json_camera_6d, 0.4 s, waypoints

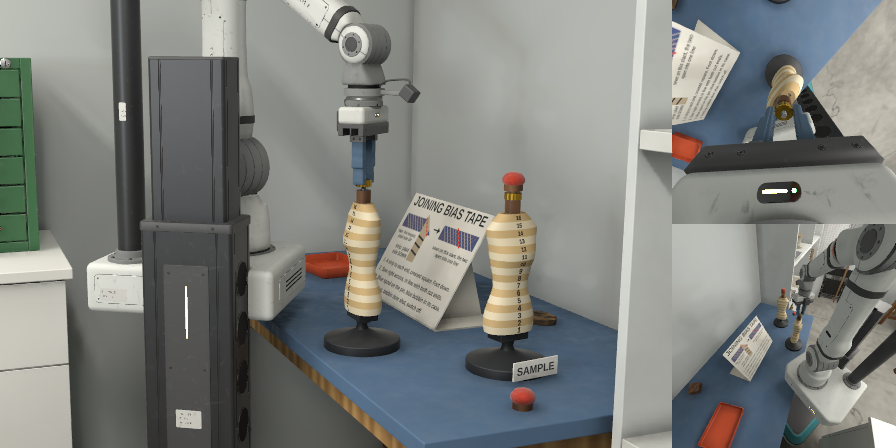R 47 -81 1657, -1 99 16, -43 15 -89, 26. Base. Camera 495, 1 -99 -17
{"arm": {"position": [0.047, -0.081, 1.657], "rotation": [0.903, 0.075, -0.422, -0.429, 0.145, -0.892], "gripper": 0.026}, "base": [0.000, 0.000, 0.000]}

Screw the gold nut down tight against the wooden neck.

{"arm": {"position": [0.047, -0.081, 1.657], "rotation": [0.975, 0.041, -0.217, -0.221, 0.159, -0.962], "gripper": 0.041}, "base": [0.000, 0.000, 0.000]}
